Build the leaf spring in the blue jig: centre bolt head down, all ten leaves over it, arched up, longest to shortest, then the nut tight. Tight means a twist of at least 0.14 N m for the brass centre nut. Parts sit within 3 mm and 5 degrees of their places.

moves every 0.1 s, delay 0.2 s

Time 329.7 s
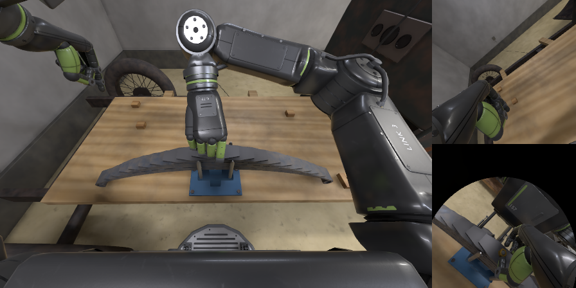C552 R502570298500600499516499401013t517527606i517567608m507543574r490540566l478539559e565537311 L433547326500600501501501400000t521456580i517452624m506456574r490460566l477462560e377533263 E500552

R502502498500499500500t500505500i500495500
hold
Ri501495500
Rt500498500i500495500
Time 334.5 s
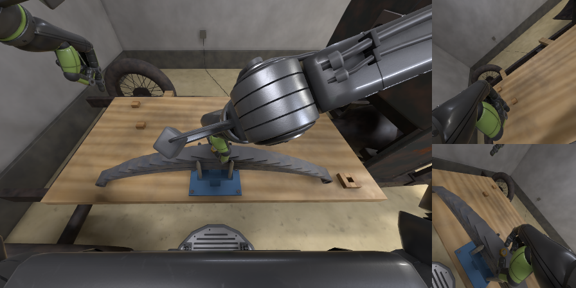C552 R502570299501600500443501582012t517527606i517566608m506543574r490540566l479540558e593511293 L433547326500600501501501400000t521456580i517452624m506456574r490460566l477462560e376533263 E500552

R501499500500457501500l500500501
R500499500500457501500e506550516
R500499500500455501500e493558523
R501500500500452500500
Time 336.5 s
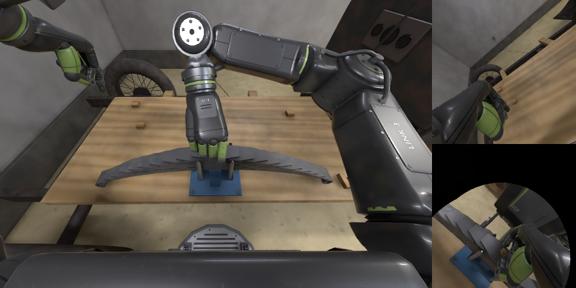C552 R502570298500600500521500402012t518528606i517566608m506543574r490540566l478540560e564536311 L433547326500600500501500400000t521456580i517452624m506456574r490460566l477462560e377533263 E500552

Rt500501500i500495500
Rt500497500i500495500
R501500499500502500500t500498500i500499500
R501500499500512500500t500502499i500498499m500500499r500500499l501500499
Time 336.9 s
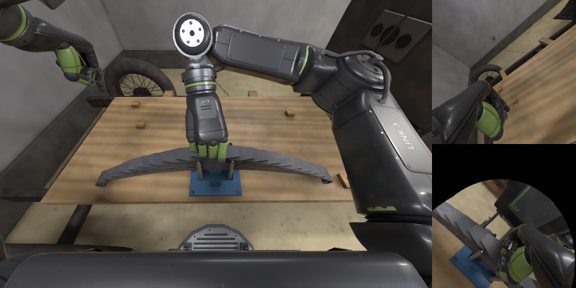C552 R502570298500600500521500402006t517531606i518559608m506543574r490540566l478540560e564536311 L433547326500600500501500400000t521456580i517452624m506456574r490460566l477462560e377533263 E500552

R501500500500524500500t501504499i501497498m500500497r500500497l501500498e520497497
R501499500500539500500t501506498i501495497l501500497
R501499500500551500500i501493497m500500497r500500497e544494489
R502499500500555500500t500506498m500500497r500500497l500500498
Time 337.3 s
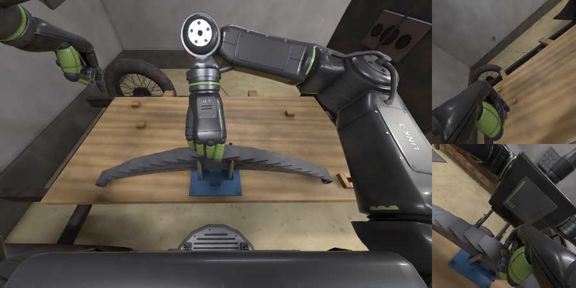C552 R502571298501600500495500400005t518532606i518560608m506543572r490540564l479540558e573535310 L433547326500600500501500400000t521456580i517452624m506456574r490460566l477462560e377533263 E500552

R502499500500556501500t500506497i501492496m500500497r500500497l500500498e548488479
R501499500500557501500t500507497i502491496m500500497r500500497l500500498
R501499500500556500500e537474472
R502499500500551500500i502490495m500500497r500501497l500501498
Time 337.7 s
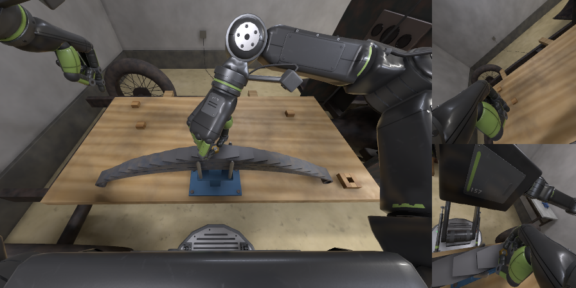C552 R502570298501600500416501446005t518532606i518560608m506543568r490540561l479540555e593530301 L433547326500600500501500400000t521456580i517452624m506456574r490460566l477462560e376533263 E500552

R502499499500545501500
R501500499500543501500e507461473
R501500499500541500500m500501498r500501498l500501498
R502500498501539499500e486452473
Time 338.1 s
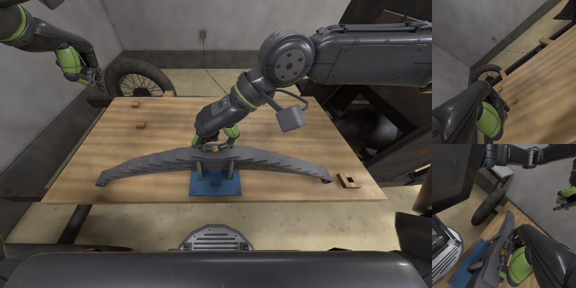C552 R502570299500600499400500507004t518532606i518560609m506543565r490541558l479541553e600515290 L433547326500600500501500400000t521456580i517452624m506456574r490460566l477462560e376533263 E500552

R502500498500539499500
R502500498500540500500i502491495m500501499r499501499e471458477
R501500498500540500500
R501500498500545499500e452463481
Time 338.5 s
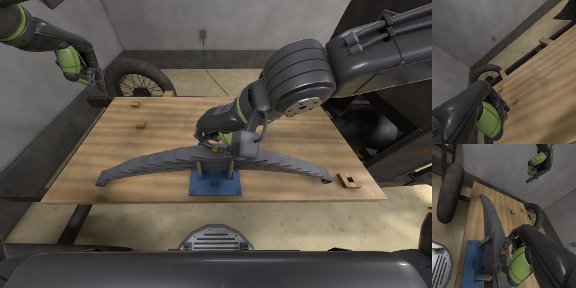C552 R502570299500600500427500569005t517532607i519560609m506545563r490542556l478542551e592495279 L433547326500600500501500400000t521456580i517452624m506456574r490460566l477462560e376533263 E500552

R501500499500552499500
R501500499501556499500e441481496
R501500499500557499500e446499513
R501500499500557499500e449505515
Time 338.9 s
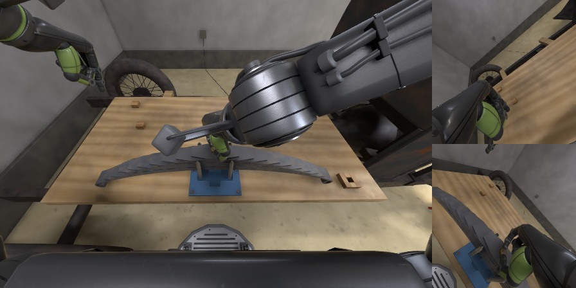C552 R502570299499600500484500599005t517532607i519560609m506545563r490542556l478542551e570483273 L433547326500600501501501400000t521456580i517452624m506456574r490460566l477462560e376533263 E500552

R501500499500557499500e451507512
R501500498500548499500e464512516
R501501498499536499500e479519524
R501501499499521499500e490517520
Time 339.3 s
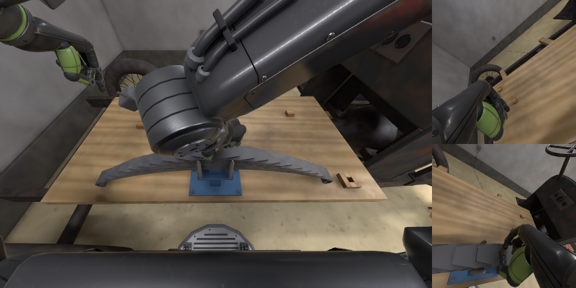C552 R502570298499600501563500578005t517532607i520559609m506545563r490542556l478542551e551486279 L433547326500600501501501400000t521456580i517452624m506456574r490460566l477462560e377533264 E500552

R501501499499508500500
hold
hold
R500500499499497499500t501506497r500501500
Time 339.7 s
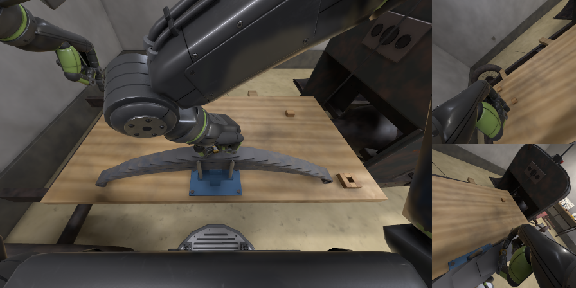C552 R502570298500600501581500558005t517532607i520560609m506545563r490542556l478542551e549490284 L434546326500600501501501400000t521456580i517452624m506456574r490460566l477462560e377533264 E500552

R500500499499495499500t501503499i500496498
R501500499499494500500t500499500i500501500r500499500
R501500499500493501500t500497501i500503500r500499500
R501499499500485501500t499495501i500505500
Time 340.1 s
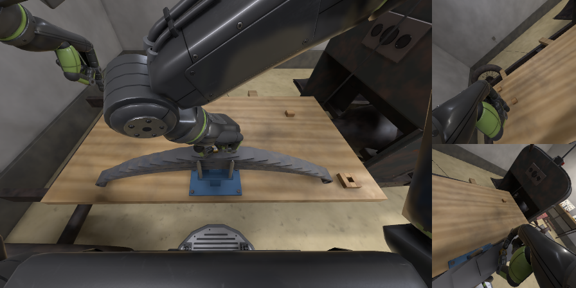C552 R502570298501600500578500563005t518532607i519560609m506545563r490543556l478542551e550490284 L434546326500600501501501400000t521456580i517452624m506456574r490460566l477462560e377533264 E500552

R501499499500475500500t499493500i499508500m500499504r500499502l500499502
R501499500500461500500t500497499i499505499m500498507r500499506l500499503
R501499500499450500500t500500499i498502499m500498508l501497504
R501498499499446501500m500500506l501499505
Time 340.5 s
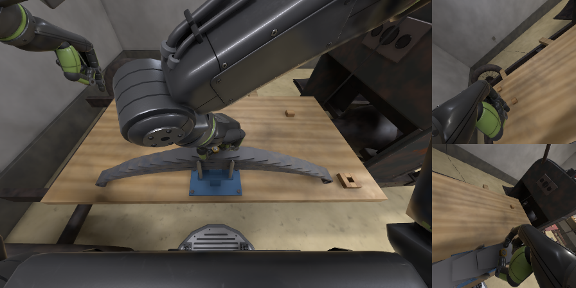C552 R502570298500600500548500588015t517526607i519567608m506544567r490541559l478541553e558491286 L434547326500600501501501400000t521456580i517452624m506456574r490460566l477462560e377533264 E500552

R501498499500446501500m500500504r500500502e557522509
R501498500500446501500r500500502l500501503
R500498499500446501500m500500502r500500502l500500502e557537506
R500499499500450501500r500500502
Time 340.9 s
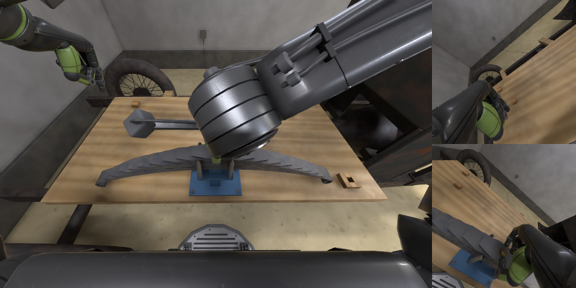C552 R502570298500600500468501595013t517527606i517567608m506543573r490541563l479540558e582501290 L433546326500600501501501400000t521456580i517452624m506456574r490460566l477462560e376533263 E500552

R500499500500454501500r500500502
R500499501500456502500
R500499500500457502500e517542510
R501499500500458501500e507545515
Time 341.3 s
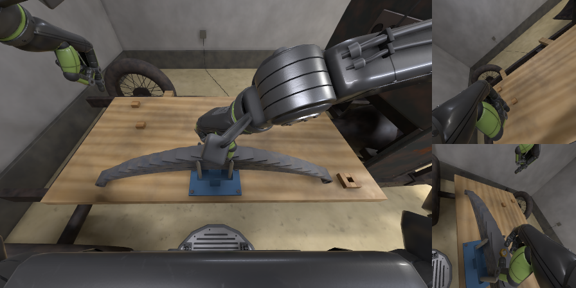C552 R501570299501600500417501556013t517527606i517567608m506543574r490541565l478539559e599518293 L433546326500600501501501400000t521456580i517452624m506456574r490460566l477462560e376533263 E500552

R501499500500457501500
R501499500500455500500
R500500499501452500500
R500500498501448501500
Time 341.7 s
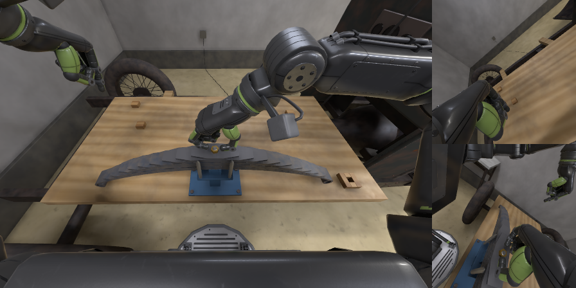C552 R502570299500600500400500495013t517527606i517567608m506543574r490541566l478539559e598534299 L433546326500600500501500400000t521456580i517452624m506456574r490460566l477462560e376533263 E500552

R500500498500446501500e462517521
R501500498500445500500
R501499498501445500500
R501500498501445500500e452496512
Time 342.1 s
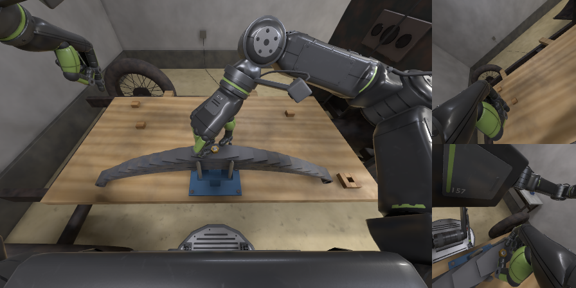C552 R502570298499600499434499425013t517527606i517567608m506543574r490541566l478539559e582543308 L433547326500600500501500400000t521456580i517452624m506456574r490460566l477462560e376533263 E500552

R501500498501451499500e459481506
R501499499501463499500e471475501
R501499499501477499500e482480499
R502500499501490500500
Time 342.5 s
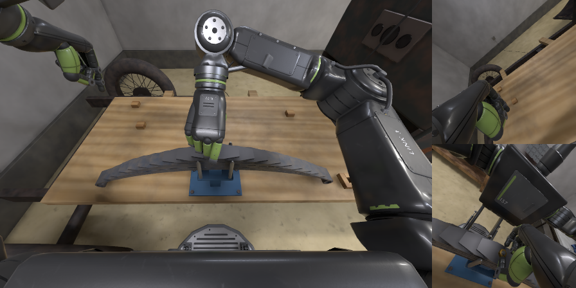C552 R502570298500600499505499400013t517527606i517567608m506543574r490541566l478539559e566538311 L433547326500600500501500400000t521456580i517452624m506456574r490460566l477462560e377533263 E500552

hold
hold
hold
R500500499501499500500t500505500i500495500
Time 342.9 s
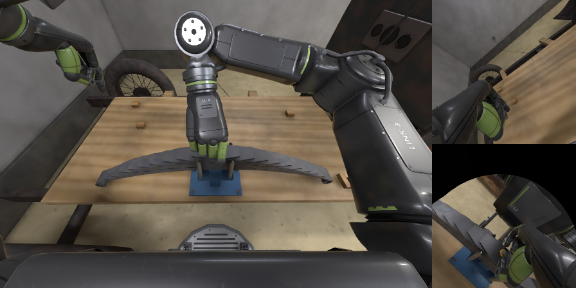C552 R502570298500600499519499402013t517527606i517567608m506543574r490541566l478539559e564536311 L433547326500600500501500400000t521456580i517452624m506456574r490460566l477462560e377533263 E500552

R500501499500498500500
Ri500495500
Ri500495500
Rt500496500i501495500
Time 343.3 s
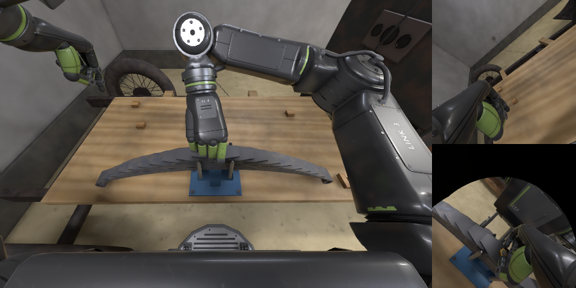C552 R502571298500600499521499402007t517531606i518563608m506543574r490541566l478539559e564537311 L433547326500600500501500400000t521456580i517452624m506456574r490460566l477462560e377533263 E500552

R501499499501502500500t500496500i501495500
R501499500501512500500t500500499i500498499
R501500500500524500500t501505499i501497498m500500498r500500498l501500499e520497497
R501500501500539500500t501505498i501497497m500500497r500500497l501500497
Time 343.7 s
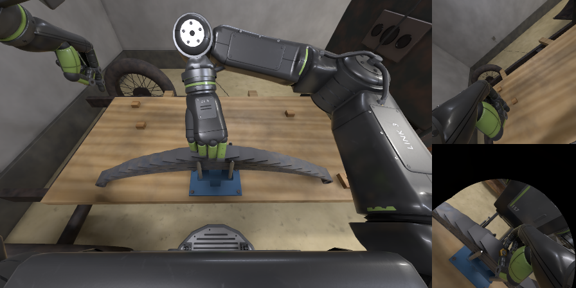C552 R502570298500600500514500401007t517529606i518559609m506543574r490541566l478539559e565536311 L433547326500600501501501400000t521456580i517452624m506456574r490460566l477462560e377533263 E500552

R502499501500551500500t501506498i501495497m500500497e545495489
R502499501500556500500i501493496m500500497r500500497
R501499500500557500500t500505498i501492496m500500497r500500497l500500498e548486479
R501499500500557501500t500506498i501491496m500500497l500500498
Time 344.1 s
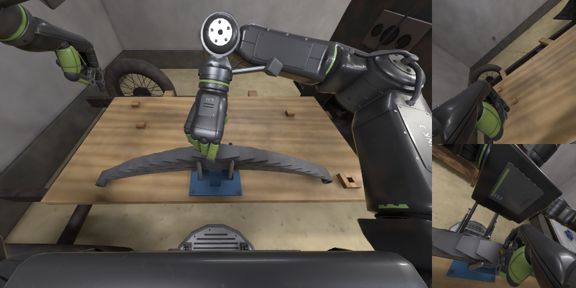C552 R502571298501600500456501410005t518532606i519560608m506543571r490541563l479539557e583534307 L433547326500600500501500400000t521456580i517452624m506456574r490460566l477462560e377533263 E500552

R502499500500556501500t500506497m500500497r500500497l500501498
R502499500499551501500i502490495m500500497l501501498e528471472
R501499500500546501500
R501499499500543500500m500500497r500501498l500501498
